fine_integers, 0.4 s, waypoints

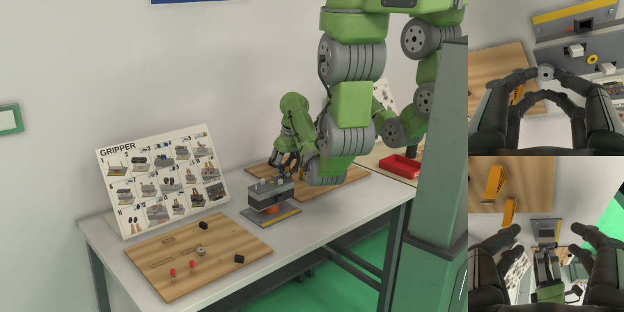R 416 -206 190, 6 45 -89, -99 13 0, 72, tips 19 -44 146, 18 44 146, -18 44 146, -18 -44 146. L 452 -54 140, 19 -7 -98, 36 93 0, 18, tips 18 16 146, 18 -18 146, -18 -4 143, -18 5 143. Base. Camera -383 977 762, 67 -63 -40, -69 -72 -2
41607,-20554,18989,-18208,20687,4370,7161,1858,-4374,14635,1842,4387,14630,-1842,4364,14618,-1842,-4386,14633,45224,-5410,14042,5456,28864,-520,1754,1785,1596,14570,1842,-1757,14576,-1842,-436,14270,-1842,472,14262,0,0,0

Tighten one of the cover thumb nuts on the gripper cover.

41536,-20608,19003,-18213,20693,4363,7210,1858,-4335,14634,1842,4382,14630,-1842,4316,14619,-1842,-4338,14634,43972,-6425,14042,18537,23228,-1895,262,1812,-1747,12519,1842,2934,11386,-1842,3260,11370,-1842,-3199,11373,22,-33,0
